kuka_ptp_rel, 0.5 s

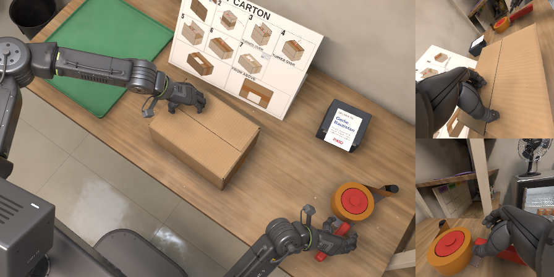R joints 8 14 13 106 -28 -67 102, 542 -458 89, 77 -13 -63, -11 -99 8, 48, tips 12 9 104, 17 70 106, 4 70 105, -10 70 102, -23 72 92. L joints 93 38 -104 98 82 -40 15, 552 65 136, 0 -1 -100, -65 76 -1, 61, tips 12 -1 104, 17 -74 105, 3 -76 105, -11 -78 102, -23 -79 90. Torso joints 707. Base. Camera 192 -275 1182, 29 21 -93, 59 -81 0

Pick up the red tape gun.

R: PTP_REL {A1 0.02, A2 0.30, A3 0.25, A4 0.12, A5 0.84, A6 -0.66, A7 0.25}
R: GRIP(48.8)
L: GRIP(62.0)
